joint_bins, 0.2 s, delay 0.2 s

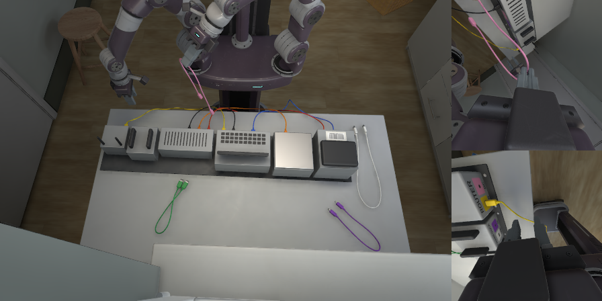R joints 53 -1 26 113 0 42 33, 242 -433 118, 0 0 -100, -100 -7 0, 30. L joints -60 -10 7 102 1 40 114, 270 -174 376, 33 -58 -74, 70 -38 61, 3. Torso joints 626. Base. Camera 914 -9 1139, -41 -4 -91, -4 100 -2

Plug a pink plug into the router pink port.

127 127 128 129 128 128 129 83 129 126 128 129 129 128 127 1 128 128 90 128
